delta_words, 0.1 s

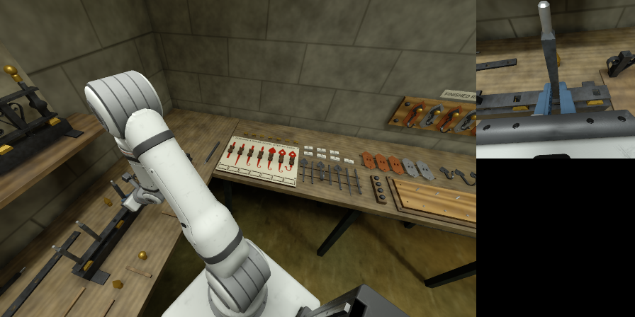R -450 647 429, -79 56 24, 29 -1 96, 11. Base. Camera 774, 0 70 72, 100 0 0

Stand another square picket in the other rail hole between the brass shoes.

R right 1 down 12 tipaway 0 close 11 B500500500
